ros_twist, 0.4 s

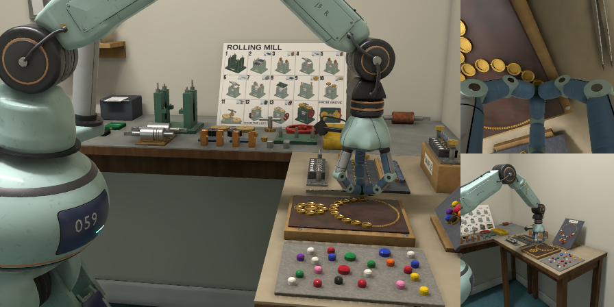R 524 213 32, 0 0 -100, 67 74 0, 6, tips 0 -12 132, 9 5 132, -9 5 132. Camera 682 -789 367, -38 89 -25, 92 39 -1

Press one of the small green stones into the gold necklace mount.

twist: {linear: {x: 0.007, y: 0.006, z: -0.030}, angular: {x: 0.00, y: 0.00, z: 0.00}}
gripper: {position: 0.000}
thumb: {thumb_x: 0.000, thumb_y: 0.000, thumb_z: 0.000}
index: {index_x: 0.000, index_y: 0.000, index_z: 0.000}
middle: {middle_x: 0.000, middle_y: 0.000, middle_z: 0.000}
